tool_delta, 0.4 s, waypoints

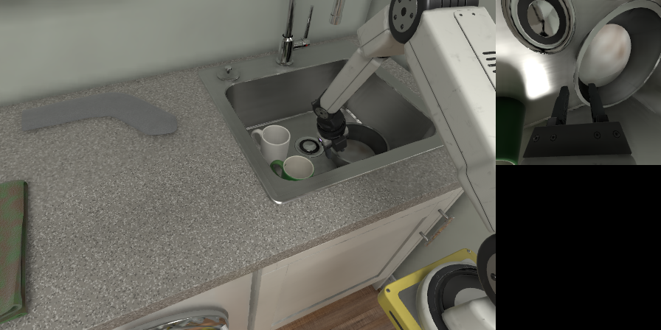R 256 641 623, 31 94 14, 86 -34 37, 30. Camera 1446, 2 75 66, 100 -3 0

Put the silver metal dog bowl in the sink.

R495521408500500500538
